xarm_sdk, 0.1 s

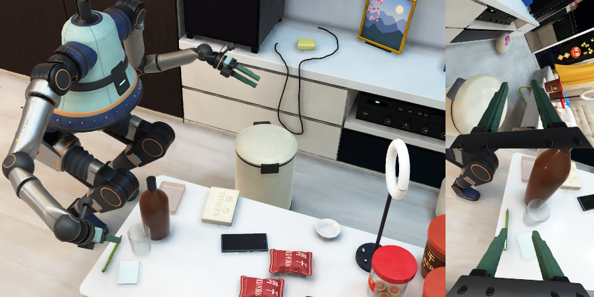R 368 -492 554, 4 59 -81, 99 9 11, 48. L 485 383 584, 94 1 -35, 33 -33 88, 45. Camera 1120 -1350 1857, -31 69 -66, 92 40 -1
right.set_servo_cartesian([368.3, -492.3, 554.4, 171.9, -35.6, 99.7])
right.set_gripper_position(510)
left.set_servo_cartesian([484.8, 382.8, 584.0, 111.5, -18.4, 83.8])
left.set_gripper_position(478)

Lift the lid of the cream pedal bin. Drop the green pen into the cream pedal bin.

right.set_servo_cartesian([352.6, -518.1, 516.9, 176.7, -31.9, 98.5])
left.set_servo_cartesian([475.6, 391.7, 532.5, 113.7, -13.2, 87.7])
left.set_gripper_position(446)
